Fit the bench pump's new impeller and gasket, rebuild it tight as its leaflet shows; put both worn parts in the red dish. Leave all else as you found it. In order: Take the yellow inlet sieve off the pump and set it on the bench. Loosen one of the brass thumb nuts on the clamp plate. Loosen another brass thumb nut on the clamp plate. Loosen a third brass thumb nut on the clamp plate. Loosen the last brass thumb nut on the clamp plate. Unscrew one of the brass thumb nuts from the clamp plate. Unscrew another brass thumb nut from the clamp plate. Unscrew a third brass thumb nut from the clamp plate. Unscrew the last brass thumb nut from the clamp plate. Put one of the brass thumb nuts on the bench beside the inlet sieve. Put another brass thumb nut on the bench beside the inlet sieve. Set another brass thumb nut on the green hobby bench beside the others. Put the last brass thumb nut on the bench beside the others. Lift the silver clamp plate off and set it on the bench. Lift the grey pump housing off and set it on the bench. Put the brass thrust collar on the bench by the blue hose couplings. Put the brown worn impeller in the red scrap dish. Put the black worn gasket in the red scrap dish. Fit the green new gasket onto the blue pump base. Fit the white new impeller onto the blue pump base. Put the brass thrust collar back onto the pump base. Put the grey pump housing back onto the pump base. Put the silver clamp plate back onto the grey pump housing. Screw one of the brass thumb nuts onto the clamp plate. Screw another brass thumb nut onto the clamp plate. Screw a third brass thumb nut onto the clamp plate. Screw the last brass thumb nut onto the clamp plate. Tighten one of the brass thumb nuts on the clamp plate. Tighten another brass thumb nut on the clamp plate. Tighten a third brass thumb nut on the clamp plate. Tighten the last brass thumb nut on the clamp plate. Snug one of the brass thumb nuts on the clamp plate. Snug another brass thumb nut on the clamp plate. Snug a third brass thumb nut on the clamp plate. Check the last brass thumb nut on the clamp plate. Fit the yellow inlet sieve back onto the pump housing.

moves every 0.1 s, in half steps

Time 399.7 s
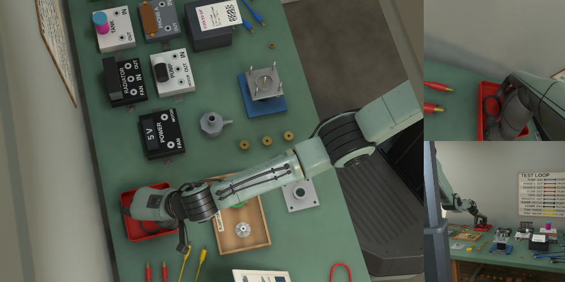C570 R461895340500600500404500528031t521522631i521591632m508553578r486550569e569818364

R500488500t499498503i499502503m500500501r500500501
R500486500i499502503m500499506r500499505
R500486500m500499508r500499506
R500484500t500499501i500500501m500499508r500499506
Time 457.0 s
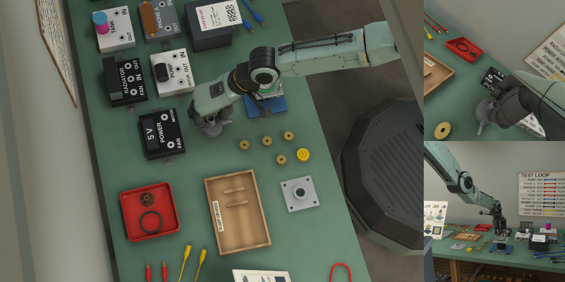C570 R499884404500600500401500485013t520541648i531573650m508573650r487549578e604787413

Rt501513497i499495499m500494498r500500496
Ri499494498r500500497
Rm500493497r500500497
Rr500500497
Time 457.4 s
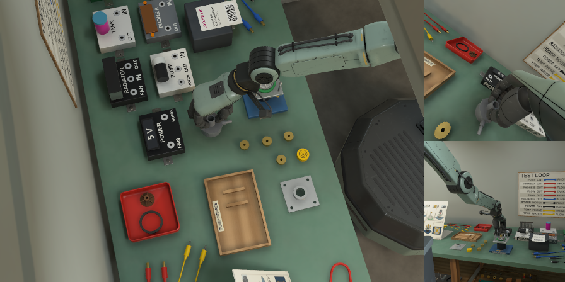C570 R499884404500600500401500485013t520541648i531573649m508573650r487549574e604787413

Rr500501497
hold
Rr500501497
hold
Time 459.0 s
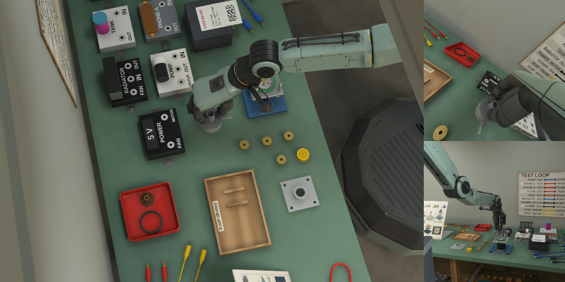C570 R499876404500600500401500485013t520541648i531573649m508572650r486552567e609792413

R502498500
hold
hold
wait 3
R500478500
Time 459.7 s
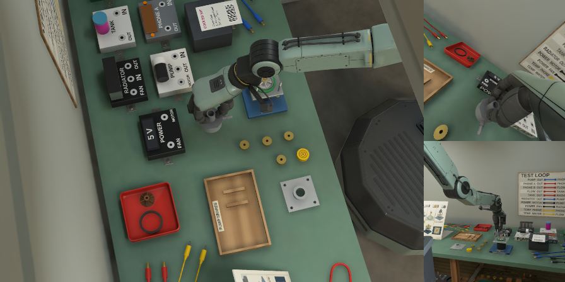C570 R499876404500600500401500485013t520541648i531573649m508572650r486552567e609792413

R500458500
R500446500t500513496
R500440500t500515495i499493498m500492497
R500438500t500517495i499492498
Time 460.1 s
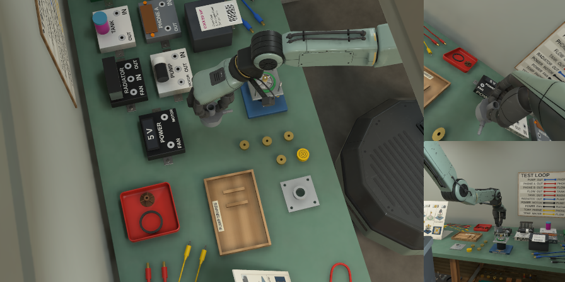C570 R499865404500600500401500485013t519541648i531573649m508573650r486552567e613795413

R500438500t501518494m499491496
R508438505
R519438512i498492497
R540442528
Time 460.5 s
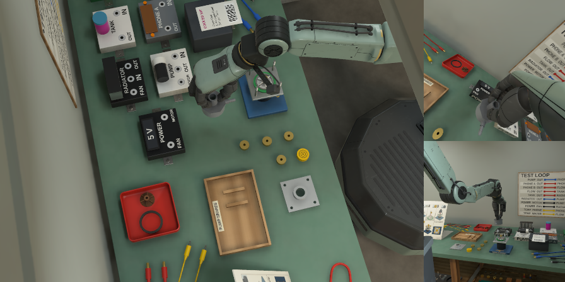C570 R501851406499600500401499485012t519542648i531573650m507573650r486552567e616797414

R558448541498498498500
R574464551498498498500
R579478555
R581494556500498498500
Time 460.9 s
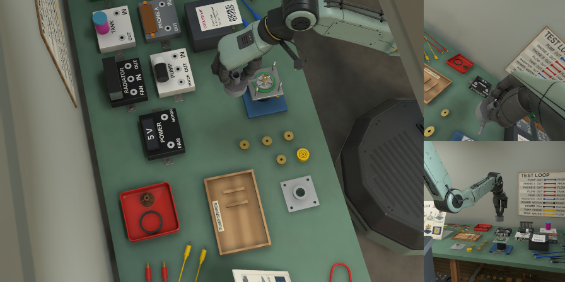C570 R516842416499600499401499484012t519542648i531572649m507573650r486552567e629804418

R579508555
R572526549
R560540542
R536546527
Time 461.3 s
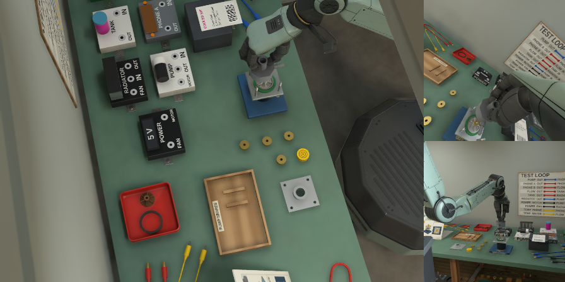C570 R532847427499600500401499483012t519542648i531572649m507573650r486552567e643810420

R515548511t501514496i499493498m500492497
R504548502t501512496i499494498m500493497
R502546500t501511496i499495498
R502540500t501512496i499494498
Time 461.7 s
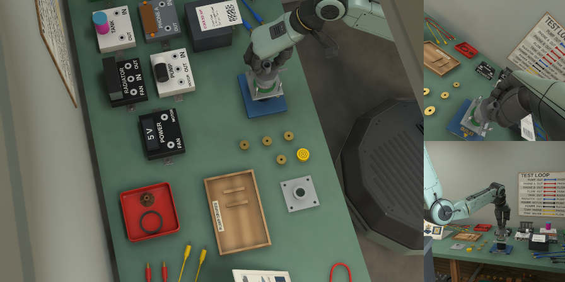C570 R533858428500600500401500483012t519541648i531572649m508573650r486552567e646811420

R502532500t501514496i498493498m500492497
R500516500t501516495m500491497
Rt501514496m500492497
Rt501512497i499495498m500494497
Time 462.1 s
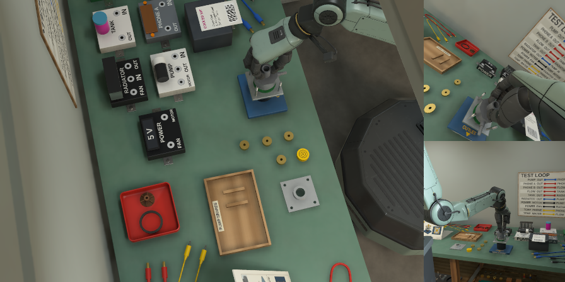C570 R534862428500600500401500483012t519541648i530573650m508572650r486552567e646811419

hold
hold
hold
hold
hold
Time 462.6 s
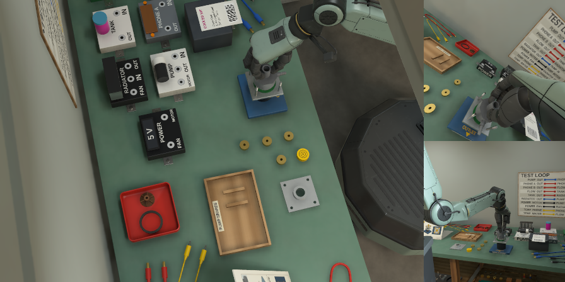C570 R534862428500600500401500483013t519541649i530573649m508573649r486552567e646811419

R502502498502500500500
R502504496504500502500
R502504496
R502506498
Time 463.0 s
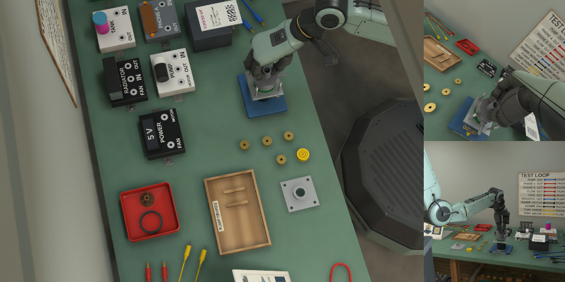C570 R534863428499600501401499483013t519541649i530573649m508573649r486552567e647811419

R500506500
R500506500
R500506500
R500508500
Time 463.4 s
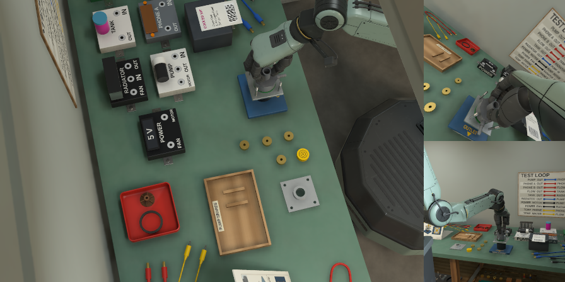C570 R534864428499600501401499483013t519541649i530573649m508573649r486552567e648811419

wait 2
Rt501509497i499496499m500495498
Rt500503499i500499499m500498499
Rt500499500i500501500m500501500
hold
Rt500499500i500501500m500501500
Rt500499500i500501500m500501500
Rt500497500i500503500m500503500
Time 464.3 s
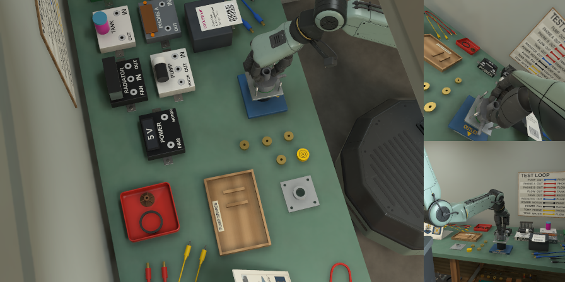C570 R534865428499600501401499483017t519539649i531575649m508575650r486552567e647811419

Rt500492500i500508500m500508500r500499503
Rt500489500i500511500m500511500r500499506
Rt501490500i500509501r500499506
Rm500504500r501499507
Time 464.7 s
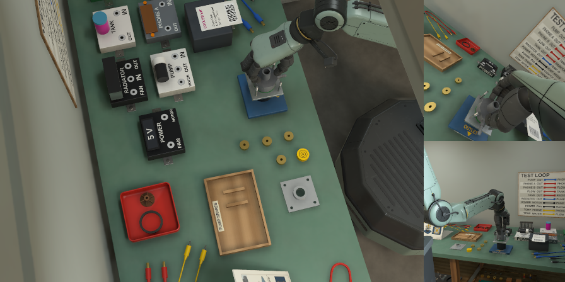C570 R534865428499600501401499483037t519529649i531585649m508585650r486550572e648811419

Ri500500501r501499506
Ri500499500r500498505
Rr500499503
hold
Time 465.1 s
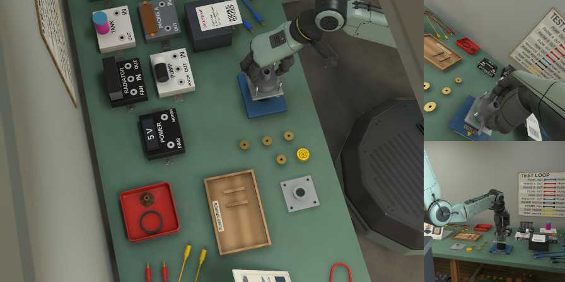C570 R534865428499600501401499483040t520526649i531586650m508586650r487549579e648811419

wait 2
R500496500
R500490500
R500482500
R500474500
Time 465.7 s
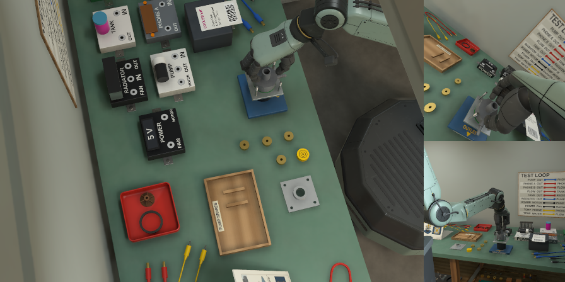C570 R534863428499600501401499483040t520526649i531586650m508586650r487549579e647811419

R500458500
R500450500
R500466500
hold
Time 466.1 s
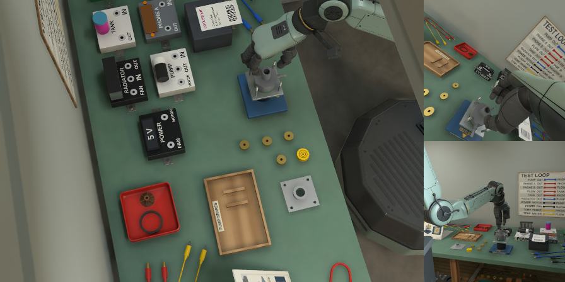C570 R534854428499600501401499483040t520526649i531586650m508586650r487549579e647811419

R500500500
hold
hold
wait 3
R505490484
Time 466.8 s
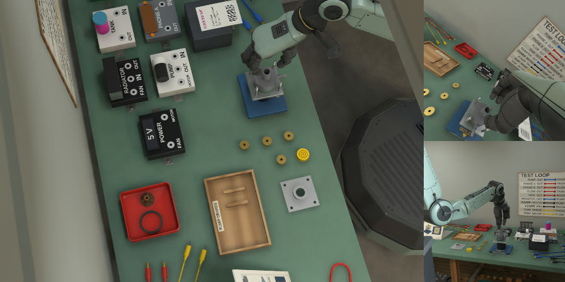C570 R534854427499600501401499483040t520526649i531586650m508586650r487549579e646811419

R511482463
R518486439
R523498422
R526510412
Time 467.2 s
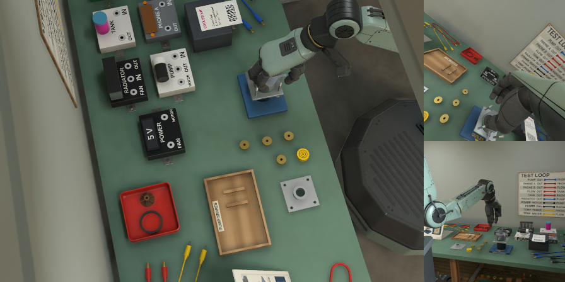C570 R538852413499600502401499483040t520526649i531586650m508586650r487549579e651812415

R526520410498502500500
R526526410
R526530410
R526534410
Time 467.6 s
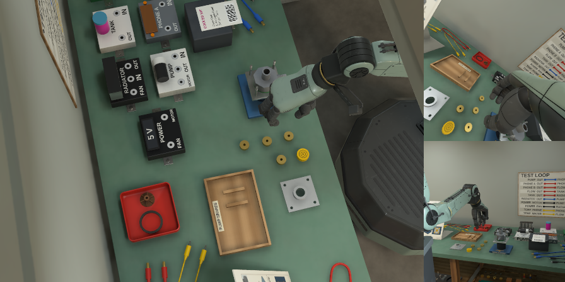C570 R544858393499600501401499484040t520526649i531586650m508586650r487549579e658814412

R526536412
R528540414498500498500
R526542416
R524546418
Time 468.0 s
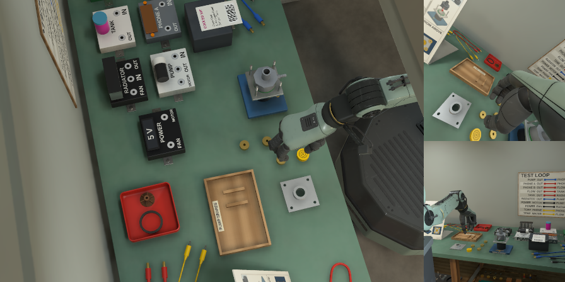C570 R550867373500600501401500484040t520526649i531586650m508586650r487549579e661814409

R523550422
R520552432
R517550445
R511540463
